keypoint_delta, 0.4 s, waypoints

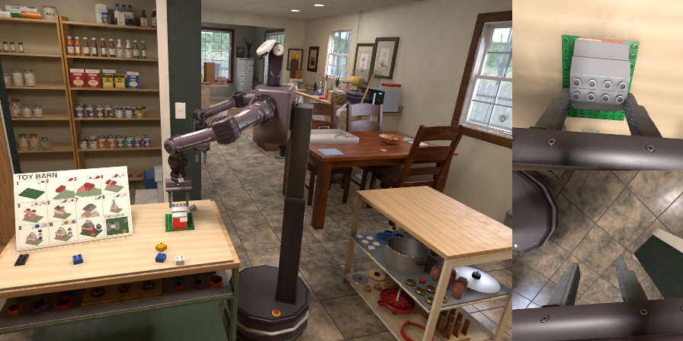R -310 666 2023, 0 100 0, -88 0 47, 44. L -314 676 1405, 0 100 0, -97 0 -26, 62. Base. Camera 789, 2 33 94, 100 -5 0

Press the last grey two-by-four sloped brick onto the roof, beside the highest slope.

R498500499500500500500500500 L499501499487500497514500504 B500500500
